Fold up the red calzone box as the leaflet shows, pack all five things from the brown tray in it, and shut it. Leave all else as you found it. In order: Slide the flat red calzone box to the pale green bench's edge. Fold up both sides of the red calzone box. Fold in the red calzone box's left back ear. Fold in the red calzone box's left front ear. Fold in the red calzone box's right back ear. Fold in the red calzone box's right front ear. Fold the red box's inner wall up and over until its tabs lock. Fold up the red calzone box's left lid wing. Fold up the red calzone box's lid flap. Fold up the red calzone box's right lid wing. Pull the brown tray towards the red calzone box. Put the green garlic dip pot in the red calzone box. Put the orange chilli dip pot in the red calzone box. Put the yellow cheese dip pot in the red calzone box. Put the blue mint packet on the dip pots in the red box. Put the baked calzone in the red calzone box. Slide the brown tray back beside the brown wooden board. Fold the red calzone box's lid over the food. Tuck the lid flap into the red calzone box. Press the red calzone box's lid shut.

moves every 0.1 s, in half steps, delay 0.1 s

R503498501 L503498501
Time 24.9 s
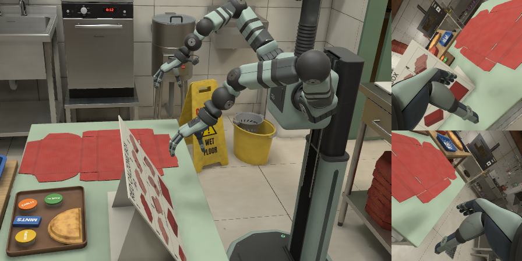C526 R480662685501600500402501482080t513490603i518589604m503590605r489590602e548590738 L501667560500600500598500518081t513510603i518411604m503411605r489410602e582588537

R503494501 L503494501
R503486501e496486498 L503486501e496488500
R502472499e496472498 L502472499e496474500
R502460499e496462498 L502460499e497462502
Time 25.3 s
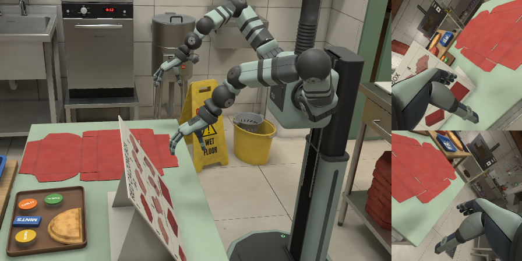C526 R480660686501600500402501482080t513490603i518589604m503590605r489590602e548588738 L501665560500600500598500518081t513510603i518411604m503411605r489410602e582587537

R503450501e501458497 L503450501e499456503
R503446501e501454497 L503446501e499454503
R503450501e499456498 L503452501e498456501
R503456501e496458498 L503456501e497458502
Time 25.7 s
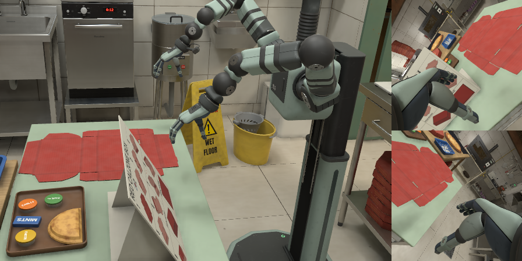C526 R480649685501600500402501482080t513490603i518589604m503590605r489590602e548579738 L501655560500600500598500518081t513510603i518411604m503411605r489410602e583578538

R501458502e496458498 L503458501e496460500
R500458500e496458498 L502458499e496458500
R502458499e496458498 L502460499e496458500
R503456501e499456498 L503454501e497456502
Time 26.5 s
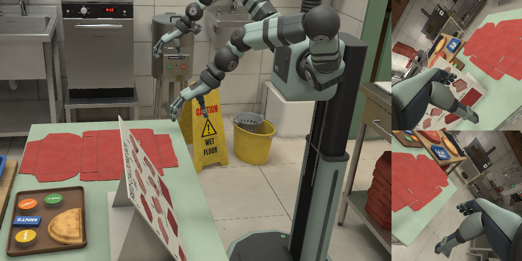C526 R480631686501600500402501482080t513490603i518589604m503590605r489590602e548561738 L501637560500600500598500518081t513510603i518411604m503411605r489410602e583559538

R503464501e495462499 L503464501e493462500
R503476501e493468500 L502476499e490468499
hold
R502498499 L503498501
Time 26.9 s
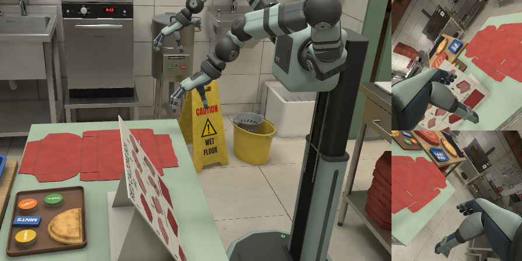C526 R480625686501600500402501482080t513490603i518589604m503590605r489590602e548552738 L501630560500600500598500518081t513510603i518411604m503411605r489410602e582551537

hold
hold
L503496501
B500499500
B504491501
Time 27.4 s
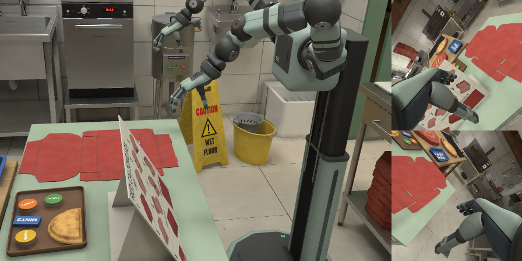C526 R480625685501600500402501482080t513490603i518589604m503590605r489590602e548553738 L501630560500600500598500518081t513510603i518411604m503411605r489410602e582551537

B510477503
B516464505
B519458505
R494504517 B518461505
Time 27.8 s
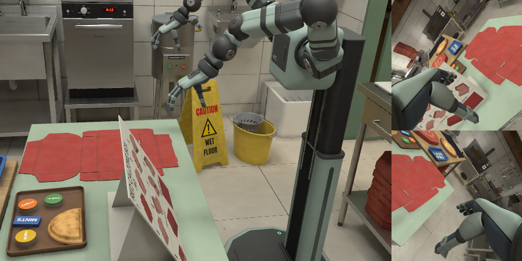C526 R475624690500600501402500481080t513490603i518589604m503590605r489590602e542553745 L498630565500600501598500519081t513510603i518411604m503411605r489410602e577551545

B514470504
B507485502
hold
hold
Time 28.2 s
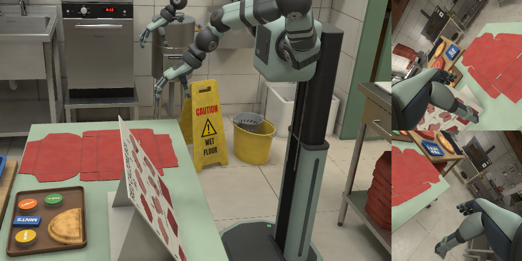C526 R464626705501600499402501480080t513490603i518589604m503590605r489590602e533552756 L488630580501600499598499519081t513510603i518411604m503411605r489410602e571551556

hold
hold
hold
hold
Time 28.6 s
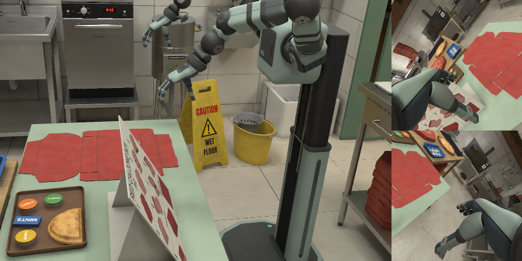C526 R467624700500600501402500480080t513490603i518589604m503590605r489590602e533552755 L491630575500600501598500520081t513510603i518411604m503411605r489410602e571551556

hold
hold
hold
hold
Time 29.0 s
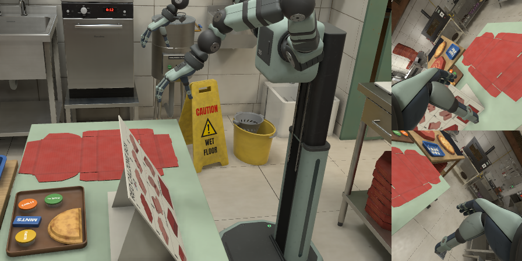C526 R466625702501600500402501480080t513490603i518589604m503590605r489590602e533553756 L489630577500600500598500520081t513510603i518411604m503411605r489410602e571551556

R496530470501490497500t500502501i500497501m500497500r500497500 L489526513501510497500t500497501i500503501m500503500r500503500
R492560442504480495500t500507502i500496501m500498500r500494500 L477554528499520494500t500493502i500504501m500502500r500506500
R490572427504476495500t500501500i500499500m500499500r500499500 L469568530498524492500t500499500i500501500m500501500r500501500
R491570422503476494500t500503500i500498500m500497500r500498500 L470568527498526492500t500498500i500502500m500503500r500502500
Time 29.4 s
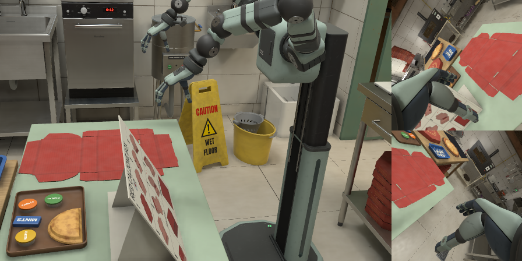C526 R466631696502600502404503473080t513492604i518587605m503588605r490587602e528553751 L488636579502600500599498513081t513508604i518413605m503412605r490413602e566553556

R497570423503476494500t500504500i500495500m500495500r500496500 L475564529500526493500t500496500i500505500m500505500r500504500
R498566425504476495500t500506500i500493500m500494500 L479560528501524495500t500494500i500507500m500506500
R497566428502478496500t500506500i500494500m500495500r500495500 L479562531499524494500t500494500i500506500m500505500r500505500
R496570426501476495500t500505500i500495500m500495500r500495500 L476564530499524494500t500495500i500505500m500505500r500505500
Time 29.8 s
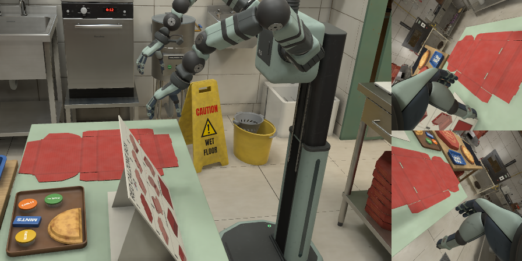C526 R464646680507600506410508457073t513497604i518581605m503583605r490583602e516558737 L481650585508600498600492494073t513503605i518419605m503417605r490417602e555559559

R494570427501476495500t500505500i500495500m500495500r500495500 L474566531499524494500t500495500i500505500m500505500r500505500
R493570425504476495500t500506500i500494500m500495500r500495500 L473566530500524493500t500494500i500506500m500505500r500505500
R495570424504476495500t500506500i500495500m500495500r500495500e464560426 L474564531500526493500t500494500i500506500m500505500r500505500
R496568426503476494500t500506500i500495500m500495500r500495500 L475562529499524494500t500495500i500506500m500505500r500505500
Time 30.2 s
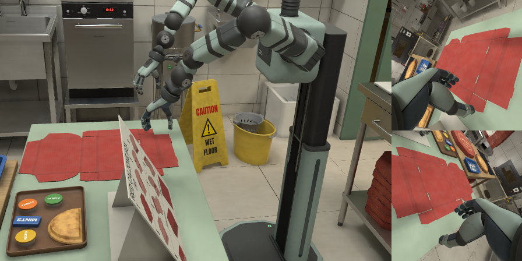C526 R462661664510599510420513442060t513503604i518575605m503578605r490577602e507566722 L476665591513599495596486477061t513497604i518425605m503422605r490423602e543567564

R495568429501478495500t500505500i500495500m500495500r500495500 L478556527500522496500t500495500m500505500r500505500
R495566429502478496500t500505500i500495500m500495500r500495500 L480550526500520496500t500495500i500505500m500505500r500505500
R497556439502480496500t500504500m500495500r500495500 L484542521500516496500i500503500m500505500r500505500
R498542453501484497500t500504500i500497500m500495500r500495500 L487534517500512496500t500496500i500503500m500505500r500505500
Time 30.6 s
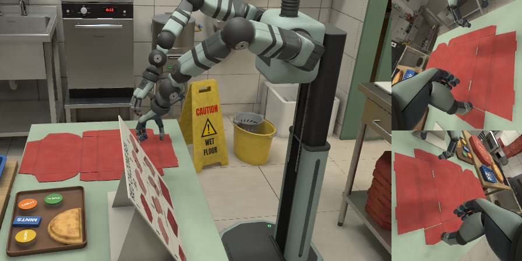C526 R461676648512598514431519430048t513509604i518569605m503572605r490571602e502580706 L470677597516598492590482461049t513491604i518431605m504428605r490429602e534577571

R500530468502490499500t500502500m500499500 L490526515499510498500t500496500i500503500m500501500
R501522478502492499500t500511499i500493500m500497500 L494520513499508498500t501487498i500508499m500503499
R501510490t499500500i500499500m500499500 L500510507500506500500t499500500i500501500m500501500
Rt500505500i500497500m500497500 Lt500502500i500498500m500502500
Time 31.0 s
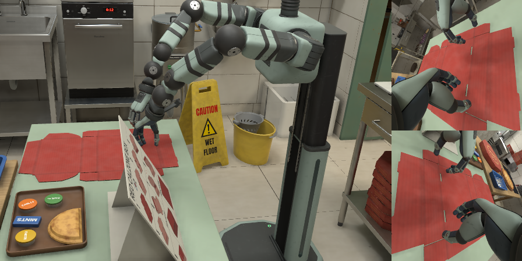C526 R460684640513598517439521424040t513514604i517565605m504568605r490567602e501587697 L468684600518598490586479454039t513485604i517436605m504432605r490433602e530582575

Rt500496500i500503500m500499500
Rt500497500m500499500 L501498502
R501498502 Lt500501500
R501504502 L501504502
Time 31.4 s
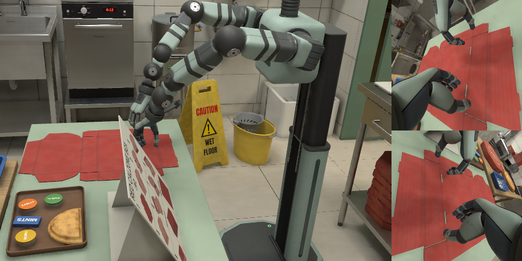C526 R460684639513598517439521424038t513515604i518565605m504566605r490566602e501588696 L468684600518598490586480453040t513487604i518434605m504434605r490433602e529583575

R501530502 L500530500
R501554502 L501554497
R501556502 L501556497
R501540502 L499540498
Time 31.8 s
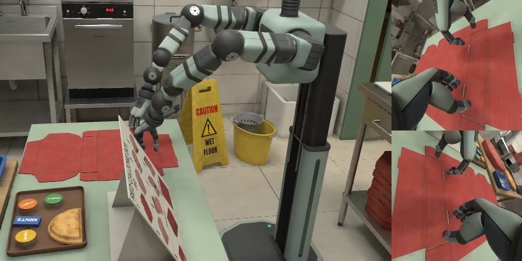C526 R460690639513598517439521424040t512513604i518566605m504566605r490566602e501593695 L468690599518598490586480453040t513487604i518434605m504434605r490433602e528588576

R503524501 L502524499
R504516502 L503514501
R504508502 L504506502
hold
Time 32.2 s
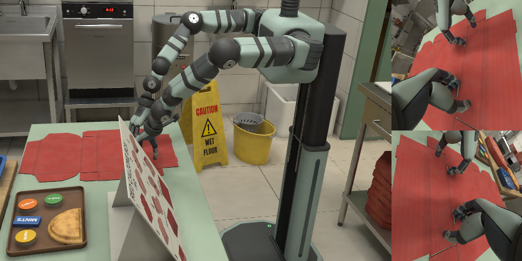C526 R460697639513598516439521424039t512513604i517565605m504566605r490566602e501598693 L467697599518598490586480453040t513487604i518434605m504434605r490433602e527593577

hold
hold
R507506505 L508504502i501500501
R513506506 L513506502
R518508508 L518506503e504508491
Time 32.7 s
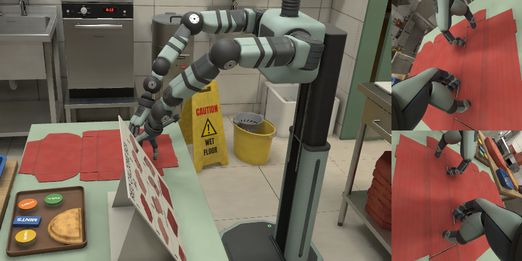C526 R460697639512598516439520424039t512513604i517565605m504565605r490566602e501598694 L467697599517598490586480453040t513487604i517435605m504434605r490433602e527593577

R523508507i501501501 L522508506e501508495
R525508515 L526508513e500502500
R526508524 L527508522i501500500e497500506
R528508537 L531508533e494500510
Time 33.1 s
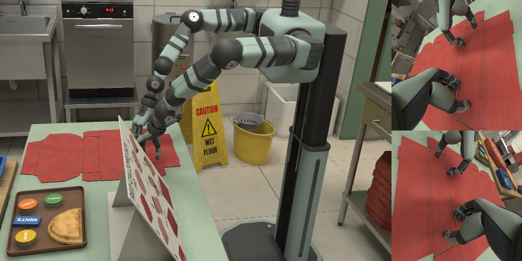C526 R463697640512598515438519424041t512513604i517568606m504566605r490566602e501596697 L470697601516598491586481453040t513487604i517435605m504434605r490433602e528592575

R535510547i501496500 L534508543e494498513
R541510562e493492551 L541506555i501497500e495496512
R546510570i500494500e494490557 L547506565i501496501
R548510574 L551506567
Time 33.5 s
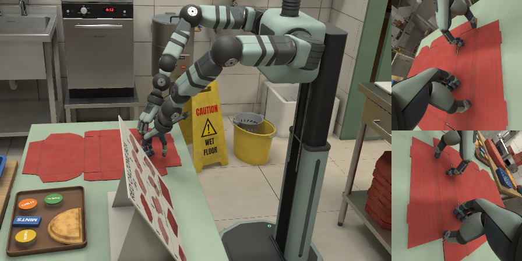C526 R468697647512598515439519423041t512513604i518569606m504566605r490566602e500593704 L476697608517598491586481453039t513487604i518437605m504435605r490433602e527590576

R548510574i500495500 L551506567i501496501
R550510573 L550508566i501496500
R550510573i500496500 L549508564i501495500
R550510573 L549508564
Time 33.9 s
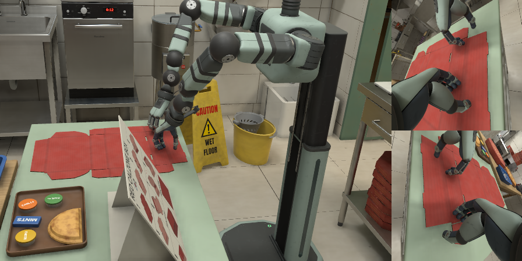C526 R477697661512598515439519423039t512513604i518565605m504566605r490566602e499589716 L485697622517598491586481453039t513487604i518437605m504435605r490433602e526589580

R549510571i499498500 L549506564i501494501
R549510571i499499500 L550506566
R550510573i499500500 L550508566i501494501m500499501
R550510573 L552508565e487516545
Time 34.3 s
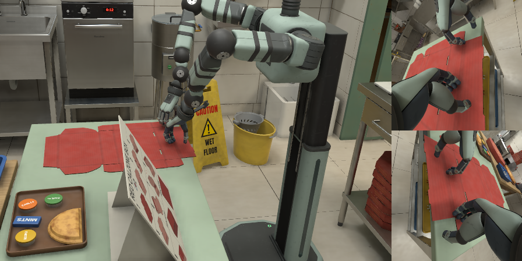C526 R486697674512598515439519423039t512513604i518563605m504566605r490566602e501586727 L494697635517598491586481453040t513487604i518435605m504434605r490433602e523588588

R551510572i500501500 L549508564e488518547
R551512572 L550508566e489514553
R550512570 L546506563i500494501e489516557
R542512559 L541508550e492516546
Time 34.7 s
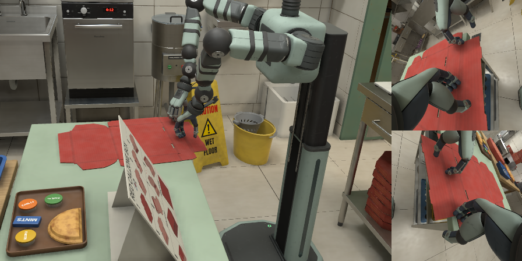C526 R497697690512598514439519423040t512513604i517566605m504566605r490566602e507586743 L504697650517598491586481453040t513487604i518434605m503435605r490433602e521590600

R526500540 L530502536499502498500e497508530
R510464524497496502500i501500500 L517470509501506502500e502482496
R500436516491492505500 L507442484507508508500e510454462
R493450520483486507500i500501500 L502452464514514512500i500502499e515468426
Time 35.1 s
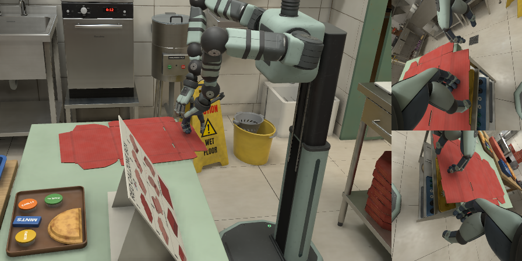C526 R501695698512598514440519423039t512513604i517565605m504566605r490566602e511584750 L509695656517598491585481452042t513487604i518430606m503434606r490433602e520590602

R488480528477480509500e556516576 L504480456520520518500i500504499
R483496533472478512500e556532572 L501494451521522520500i500504499
R481498534473478513500e548532555 L497498451522522522500
R480498533473478513500 L497498451524522521500
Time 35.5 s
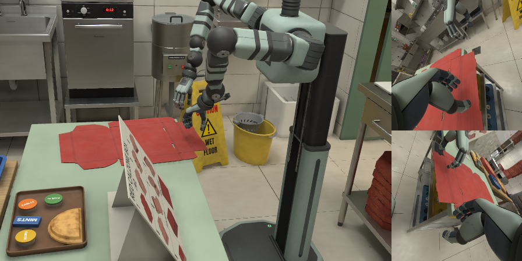C526 R497689704503600497451499413040t512513604i517566605m504566605r490566602e525586768 L508689647502600503579500438041t513487604i518433605m504434606r490433602e527589578

R481498532472478512500 L498498450524522521500i500501500
R484500532472478512500 L496496449523522524500
R483498533472478512500 L496498449523522524500
R481498532472480512500 L495498452523522524500
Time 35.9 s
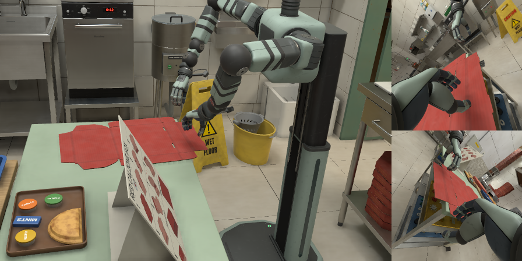C526 R493689709497598479465479409040t512513604i517566605m504566605r490566602e529590772 L507689638490598518568520430040t513487604i518434605m504434606r490433602e535595563

R481498532473480513500 L495498452520520523500
R486498527478482510500 L498498457518518519500
R491498519483486507500 L500500468514514515500
R495498512487490505500 L500500477511510510500
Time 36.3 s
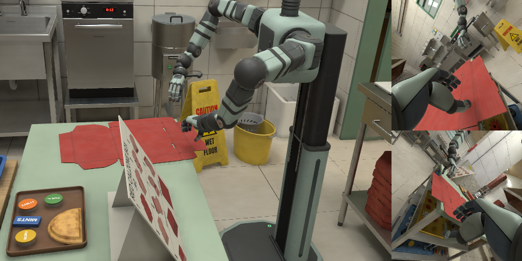C526 R488688715493592460481460411040t512513604i517566605m504566605r490566602e530597773 L505688628479591534552540425040t513487604i518434605m504434606r490433602e544600553

R496500509490494503500 L500500484507506508500
R499500505497496502500 L501500490
hold
hold
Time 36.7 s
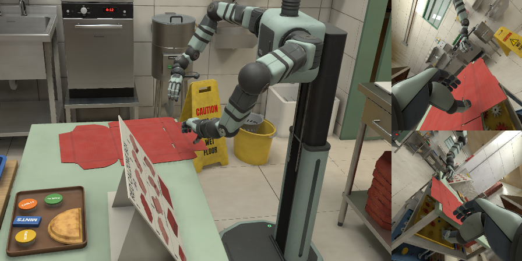C526 R487688717493588454487453413040t512513604i517566605m504566605r490566602e529601773 L505688625475588540546547425040t513487604i518434605m504434606r490433602e547603551

hold
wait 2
R503496498 L503498501
hold
hold
